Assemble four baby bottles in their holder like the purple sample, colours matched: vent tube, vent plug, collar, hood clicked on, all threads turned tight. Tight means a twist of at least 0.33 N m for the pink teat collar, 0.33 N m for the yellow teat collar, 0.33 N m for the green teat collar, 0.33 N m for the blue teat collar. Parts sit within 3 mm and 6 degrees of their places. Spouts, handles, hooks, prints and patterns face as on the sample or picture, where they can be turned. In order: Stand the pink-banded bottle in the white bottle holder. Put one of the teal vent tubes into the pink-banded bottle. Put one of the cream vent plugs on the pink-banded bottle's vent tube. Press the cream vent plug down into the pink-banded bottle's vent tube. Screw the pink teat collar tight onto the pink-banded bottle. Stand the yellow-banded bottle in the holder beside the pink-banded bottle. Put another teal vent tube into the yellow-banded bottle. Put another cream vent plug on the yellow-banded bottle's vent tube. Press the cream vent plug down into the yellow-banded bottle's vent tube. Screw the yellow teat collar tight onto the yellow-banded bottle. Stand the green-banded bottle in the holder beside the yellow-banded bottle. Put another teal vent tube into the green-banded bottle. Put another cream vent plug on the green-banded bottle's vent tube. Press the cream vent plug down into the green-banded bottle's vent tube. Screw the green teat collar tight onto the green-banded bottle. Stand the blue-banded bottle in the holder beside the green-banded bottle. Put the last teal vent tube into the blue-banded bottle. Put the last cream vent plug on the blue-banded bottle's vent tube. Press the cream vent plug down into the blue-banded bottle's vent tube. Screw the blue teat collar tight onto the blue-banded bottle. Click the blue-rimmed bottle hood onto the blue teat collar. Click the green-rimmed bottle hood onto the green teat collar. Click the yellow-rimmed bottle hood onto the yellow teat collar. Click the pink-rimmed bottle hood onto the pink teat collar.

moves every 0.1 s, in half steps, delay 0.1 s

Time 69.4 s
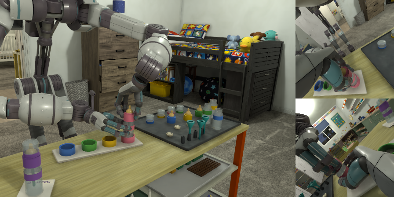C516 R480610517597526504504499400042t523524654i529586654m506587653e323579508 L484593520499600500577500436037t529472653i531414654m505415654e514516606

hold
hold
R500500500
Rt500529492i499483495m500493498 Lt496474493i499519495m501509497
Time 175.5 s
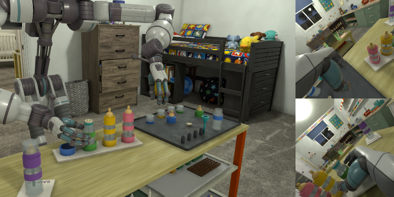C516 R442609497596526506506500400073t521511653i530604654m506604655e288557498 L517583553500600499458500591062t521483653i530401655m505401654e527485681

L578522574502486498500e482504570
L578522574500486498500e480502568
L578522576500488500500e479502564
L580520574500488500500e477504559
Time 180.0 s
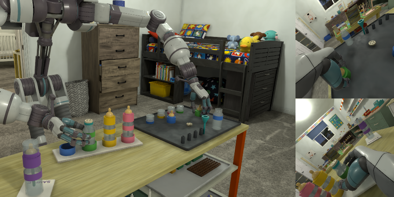C516 R442610497596526506506500400062t521517653i530600654m506600654e288557498 L581617615500600500431500573038t522471653i530414654m506411654e516494712

L466434473
L443434459
L427442447
L418454439
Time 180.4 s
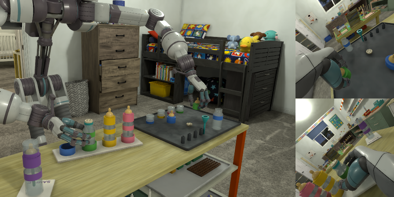C516 R442609497596526506506500400062t521517653i530600654m506600654e288557498 L572603608501600500431501573038t521472653i531415654m506412654e513491718

L416462437e505492493
L414468437e511492481
L415470435
L412474437
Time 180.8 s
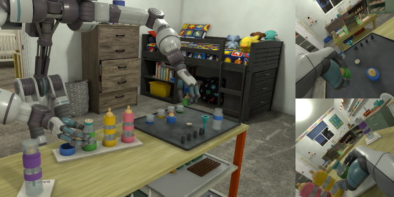C516 R442609497596526506506500400062t521517653i530600654m506600654e288557498 L556596597501600500431501573038t521472653i531415654m506412654e514490717

L411478434500500502500
L413478435e523500453
L413480435e526496445
L413478435t505465489i498522493m500513496
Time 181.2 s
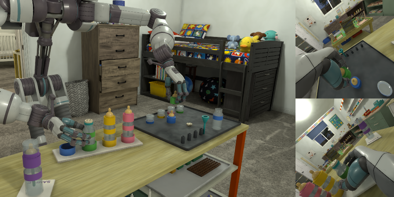C516 R442609497596526506506500400062t521517653i530600654m506600654e288557498 L535590582500600500431500572038t521472653i531415654m506412654e519490706

L413480435
L411480434500498500500
L411482434e527506415
L411482434e525502409
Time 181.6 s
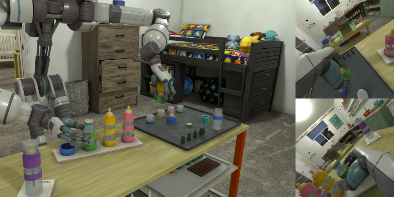C516 R442609497596526506506500400062t521517653i530600654m506600654e288557498 L516586568500600500430501572038t522472653i530415654m506412654e525492691

L413480433e522504404
L413480435e517506397
L410480436e513506395
L411480434e510508390
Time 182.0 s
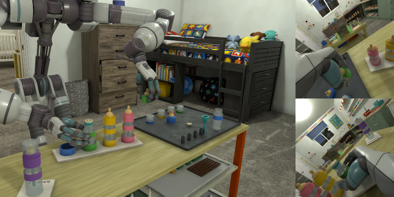C516 R442609497596526506506500400062t521517653i530600654m506600654e288557498 L500582555500600500430500572038t522472653i530415654m506412654e528493676

L411480434e505508385
L413482435e499506385
L413480433e491506381
L413484431e484508376
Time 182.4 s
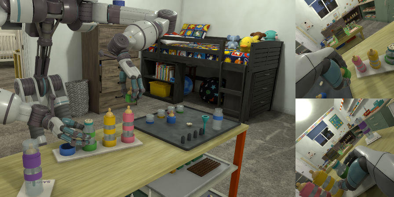C516 R442609497596526506506500400062t521517653i530600654m506600654e288557498 L481578542500600500430500572038t522472653i530415654m506412654e529495652

L413486429e478510375
L416488427e471510379
L420494424e463512381
L427504419500500500500e458516387
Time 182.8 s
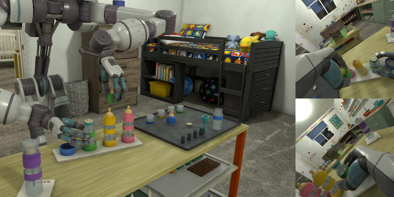C516 R442610497596526506506500400062t521517653i530600654m506600654e288557498 L463575527500600500430500572038t522472653i530415654m506412654e525496626

L434514414e453520392
L444524415e451524404
L458526417e455522421
L471524435e464520444
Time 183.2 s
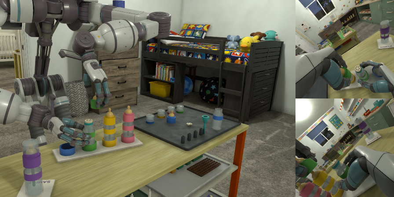C516 R442609497596526506506500400062t521517653i530600654m506600654e288557498 L447578506500600501430500572038t522472653i530415654m506412654e513501598

L482518457e475516466
L493510481e488508484
hold
hold
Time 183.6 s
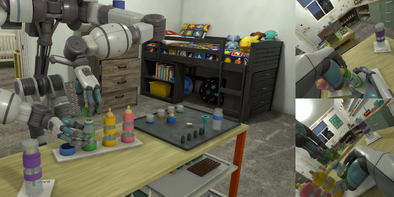C516 R442609497596526506506500400062t521517653i530600654m506600654e288556498 L444582498500600501430500572038t522472653i530415654m506412654e510503593

hold
hold
hold
Le499514504
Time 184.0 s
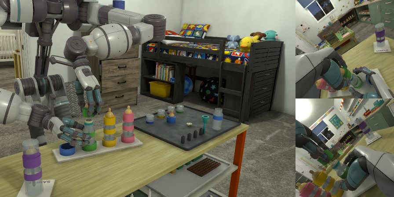C516 R442609497596526506506500400062t521517653i530600654m506600654e288557498 L444582498500600500430500572038t522472653i530415654m506412654e510503594

Lt503465489e498540512
Le497558518
Le495564518
Le491562517
